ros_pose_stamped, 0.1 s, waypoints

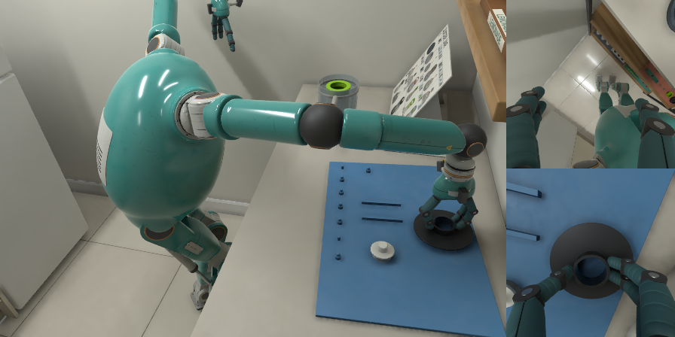R 492 -633 40, -1 0 -100, 94 -34 -1, 48, tips 0 -33 146, 12 32 147, -12 33 147. L 287 236 278, 0 0 -100, 0 -100 0, 126, tips 0 75 145, 12 -74 147, -12 -74 147. Base. Camera -142 -1112 767, 27 75 -60, 91 -40 -9
right_pose: {position: {x: 0.4925, y: -0.6334, z: 0.0398}, orientation: {x: -0.817, y: -0.577, z: 0.003, w: 0.004}}
right_gripper: {position: 0.0476}
right_thumb: {thumb_x: 0.0000, thumb_y: -0.0326, thumb_z: 0.1459}
right_index: {index_x: 0.0115, index_y: 0.0318, index_z: 0.1468}
right_middle: {middle_x: -0.0115, middle_y: 0.0325, middle_z: 0.1468}
left_pose: {position: {x: 0.2872, y: 0.2363, z: 0.2778}, orientation: {x: 1.000, y: 0.000, z: 0.000, w: 0.000}}
left_gripper: {position: 0.1261}
left_thumb: {thumb_x: 0.0000, thumb_y: 0.0751, thumb_z: 0.1454}
left_index: {index_x: 0.0115, index_y: -0.0740, index_z: 0.1465}
left_middle: {middle_x: -0.0115, middle_y: -0.0740, middle_z: 0.1465}
base: {forward: 0.0000, left: 0.0000, turn_left: 0.000}

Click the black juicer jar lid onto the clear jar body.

right_pose: {position: {x: 0.4919, y: -0.6336, z: 0.0401}, orientation: {x: -0.818, y: -0.575, z: 0.004, w: 0.004}}
right_gripper: {position: 0.0286}
right_thumb: {thumb_x: 0.0000, thumb_y: 0.0012, thumb_z: 0.1327}
right_index: {index_x: 0.0115, index_y: 0.0064, index_z: 0.1388}
right_middle: {middle_x: -0.0115, middle_y: 0.0064, middle_z: 0.1389}
base: {forward: -0.0002, left: -0.0001, turn_left: 0.000}
